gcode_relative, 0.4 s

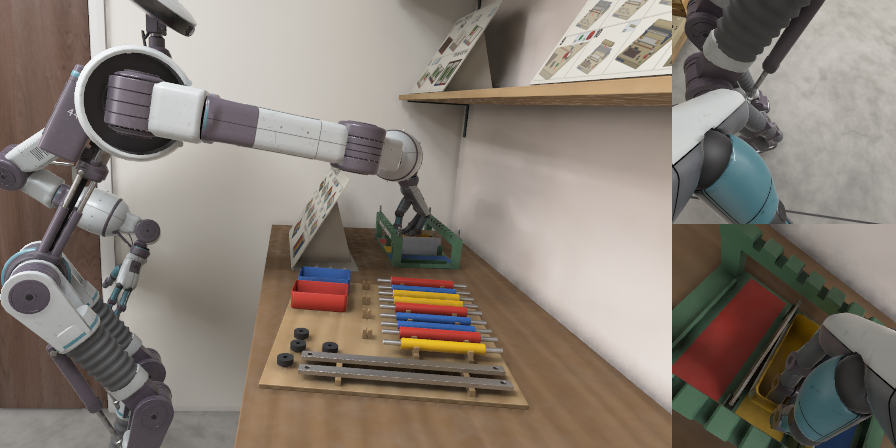R 876 4 883, -39 15 -91, 88 -25 -42, 0, tips 22 47 153, 34 65 155, 10 65 154. L -4 355 619, -53 33 -78, -1 92 40, 119, tips 21 14 152, 30 -130 154, 6 -130 154. Base. Camera -14 -1360 1280, 42 88 -23, 91 -42 6

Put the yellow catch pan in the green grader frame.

T1 G91 G1 X-1.1 Y-1.8 Z-15.8 A0.3 B0.8 C1.1 S0.0
T1 M100 (thumb) 1.0 0.3 0.2
T1 M100 (index) 0.3 1.1 0.7
